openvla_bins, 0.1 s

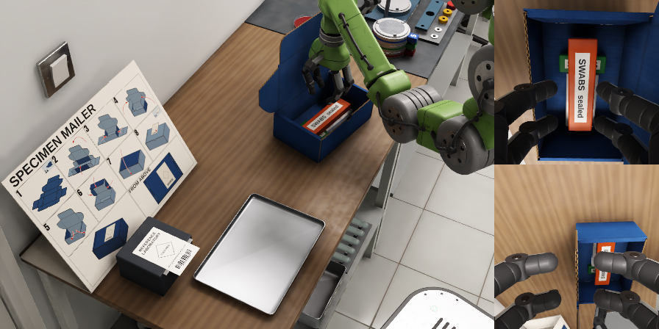R 258 -388 1614, -16 82 56, 74 47 -48, 28, tips 18 -22 131, 18 22 131, -18 22 131, -18 -22 131. L 190 -178 1533, -1 69 73, -74 -49 45, 34, tips 18 25 147, 18 -25 147, -18 -26 146, -18 25 146. Base. Camera 1129, 0 -69 -72

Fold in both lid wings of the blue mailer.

128 128 128 128 128 128 56 128 128 128 128 128 128 128 128 128 128 128 128 118 125 114 134 132 124 53 128 130 129 128 124 129 128 125 129 128 132 129 128 128 128
